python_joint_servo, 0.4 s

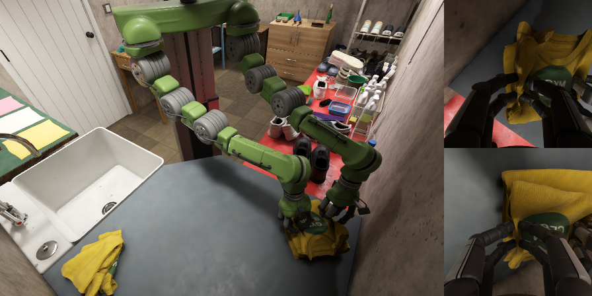R joints -22 49 20 28 149 99 96, 703 54 924, 24 9 -97, 22 96 15, 0, tips 19 -9 144, 18 6 143, -18 7 143, -18 -9 144. L joints 2 58 13 22 44 -101 103, 744 172 927, 16 -21 -97, -28 -95 15, 1, tips 18 11 145, 18 -6 143, -18 -7 144, -18 9 144. Torso joints 716. Base. Camera 907 -294 1621, -66 29 -69, 45 89 -5
right.servo_j([-0.386, 0.857, 0.356, 0.484, 2.607, 1.728, 1.667])
right.gripper.move(0.000)
right.move_thumb(0.019, -0.009, 0.144)
right.move_index(0.018, 0.006, 0.143)
right.move_middle(-0.018, 0.007, 0.143)
right.move_ring(-0.018, -0.009, 0.144)
left.servo_j([0.041, 1.012, 0.223, 0.392, 0.762, -1.770, 1.799])
left.gripper.move(0.001)
left.move_thumb(0.018, 0.011, 0.145)
left.move_index(0.018, -0.006, 0.143)
left.move_middle(-0.018, -0.007, 0.144)
left.move_ring(-0.018, 0.009, 0.144)
torso.move(0.716)
base.move(0.000, 0.000, 0.000)

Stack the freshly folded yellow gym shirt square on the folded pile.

right.servo_j([-0.389, 0.871, 0.364, 0.466, 2.571, 1.759, 1.654])
right.move_thumb(0.019, -0.001, 0.140)
right.move_index(0.018, -0.006, 0.138)
right.move_middle(-0.018, -0.005, 0.138)
right.move_ring(-0.018, 0.006, 0.138)
left.servo_j([0.040, 1.019, 0.219, 0.404, 0.750, -1.790, 1.782])
left.gripper.move(0.000)
left.move_thumb(0.019, 0.002, 0.141)
left.move_index(0.018, 0.005, 0.138)
left.move_middle(-0.018, 0.005, 0.138)
left.move_ring(-0.018, -0.004, 0.138)
torso.move(0.712)
base.move(0.000, 0.000, 0.001)
